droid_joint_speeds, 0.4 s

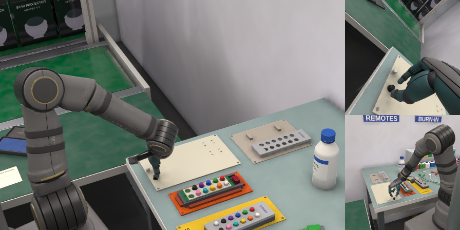R joints 95 -21 95 134 76 57 -119, 367 132 28, 1 2 -100, 34 94 2, 8, tips 13 24 105, 13 53 105, 5 37 62. Torso joints 495. Base. Camera -159 -921 965, 41 73 -55, 84 -53 -8

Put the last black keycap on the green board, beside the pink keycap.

[0.12, -0.04, 0.13, 0.02, 0.08, -0.01, -0.08, 0.89, 0.000, 0.000, 0.000, 0.000, 0.000, 0.000, 0.000, 0.000, 0.000, 0.000, 0.000, 0.000, 0.000]
